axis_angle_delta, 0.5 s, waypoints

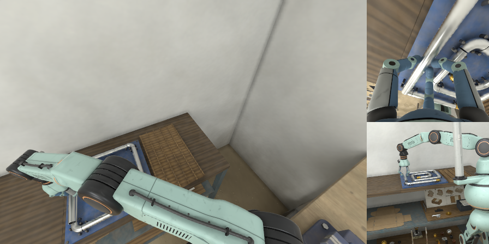R 477 507 855, 3 0 -100, 1 -100 0, 20, tips 0 -24 146, 10 11 143, -10 11 143. Base. Camera 45 173 1529, 63 -32 -71, -45 -89 0

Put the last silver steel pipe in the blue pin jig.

position: 0.3 0.1 -2.0; rotation: 0.12 0.99 -0.02 1.8; gripper: 0.5; thumb: 0.0 1.2 -0.5; index: -0.4 -0.8 -0.5; middle: 0.5 -0.8 -0.5
